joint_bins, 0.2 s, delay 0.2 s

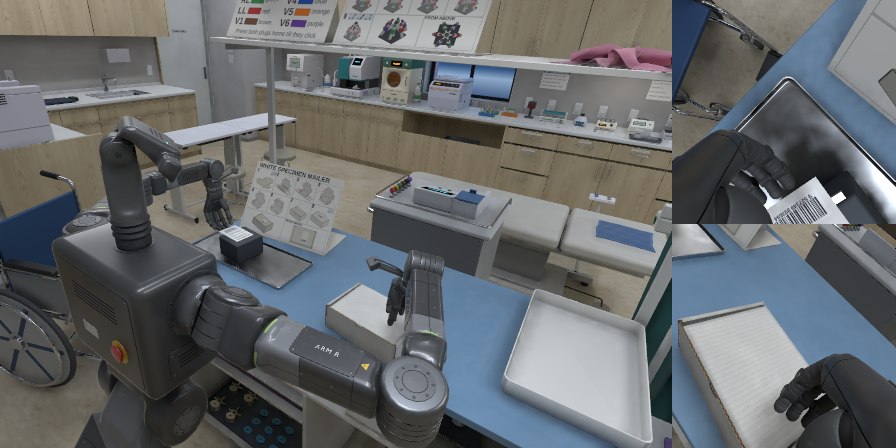R joints 61 85 -53 110 99 -65 1, 407 -365 153, -15 12 -98, 90 42 -9, 34, tips 15 22 124, 21 71 125, 4 72 126, -12 72 122, -27 74 109. L joints 90 47 -91 47 95 -89 84, 571 409 97, -7 -67 -74, -8 -74 67, 31, tips 15 -24 124, 21 -70 126, 4 -70 126, -13 -71 122, -27 -73 110. Torso joints 309. Base. Camera -326 -657 788, 75 48 -45, 56 -83 4

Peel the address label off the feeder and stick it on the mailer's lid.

128 128 128 128 128 128 128 91 128 128 128 128 128 128 128 128 128 128 128 128 128 128 128 128 128 128 128 128 128 128 84 128 128 128 128 128 128 128 128 128 128 128 128 128 128 128 128 128 128 128
